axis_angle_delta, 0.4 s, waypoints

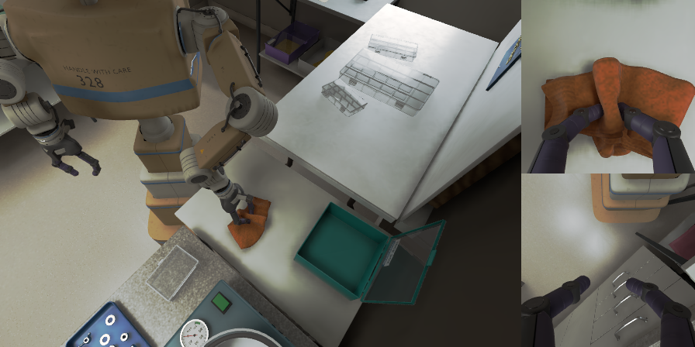R 278 -134 178, 9 -1 -100, 5 100 0, 42, tips 0 -30 146, 0 29 146. L 387 350 22, 21 42 -88, 90 -44 1, 10, tips 0 16 147, 0 -11 145. Base. Camera 715 365 842, -52 4 -86, 6 100 0

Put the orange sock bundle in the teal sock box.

right position: 0.0 0.0 0.0; gripper: 4.2; thumb: 0.0 0.0 0.0; index: 0.0 0.1 0.0
left position: -0.1 0.1 0.3; rotation: 0.05 1.00 -0.06 0.6; gripper: 0.0; thumb: 0.0 -1.6 -0.5; index: 0.0 1.2 -0.5
base: 0.0 0.0 0.0
